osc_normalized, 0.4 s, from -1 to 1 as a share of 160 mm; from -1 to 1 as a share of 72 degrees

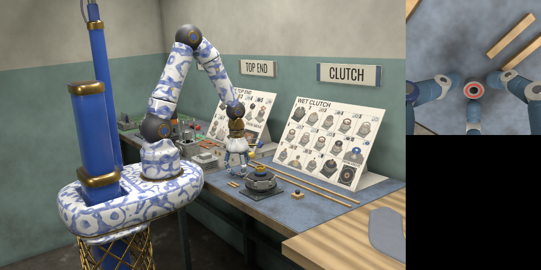R 376 -35 16, 0 -1 -100, -97 -25 1, 34, tips 0 -25 146, 22 13 147, -21 12 146. Base. Camera -453 -1221 580, 48 84 -27, 86 -51 -8

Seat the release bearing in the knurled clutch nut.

[0.000, 0.000, 0.000, 0.000, 0.000, 0.000, 0.64, 0.000, 0.010, 0.000, -0.015, -0.005, -0.002, 0.008, -0.007, 0.000, 0.000, 0.000, 0.000]
